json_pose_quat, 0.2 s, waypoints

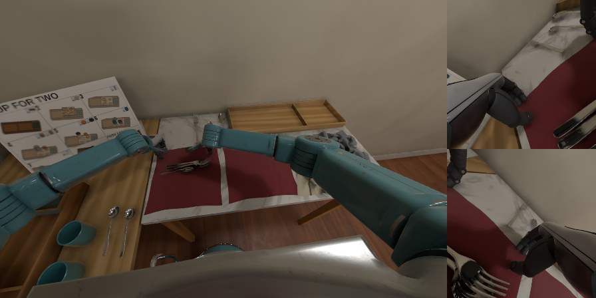R 551 -2 857, 0 0 -100, 100 0 0, 27, tips 15 26 124, 21 68 126, 4 68 125. L 555 215 856, 0 0 -100, -100 0 0, 27, tips 15 -26 125, 21 -68 126, 4 -68 125. Base. Camera 127 -10 1402, 60 -8 -79, -13 -99 0
{"right": {"position": [0.551, -0.002, 0.857], "rotation": [0.002, 0.706, 0.708, 0.000], "gripper": 0.027, "thumb": [0.015, 0.026, 0.124], "index": [0.021, 0.068, 0.126], "middle": [0.004, 0.068, 0.125]}, "left": {"position": [0.555, 0.215, 0.856], "rotation": [0.002, 0.706, -0.708, -0.001], "gripper": 0.027, "thumb": [0.015, -0.026, 0.125], "index": [0.021, -0.068, 0.126], "middle": [0.004, -0.068, 0.125]}, "base": [0.000, 0.000, 0.000]}

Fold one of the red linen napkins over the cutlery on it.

{"right": {"position": [0.551, -0.002, 0.854], "thumb": [0.016, 0.026, 0.124]}, "left": {"position": [0.555, 0.216, 0.854], "middle": [0.004, -0.067, 0.125]}}
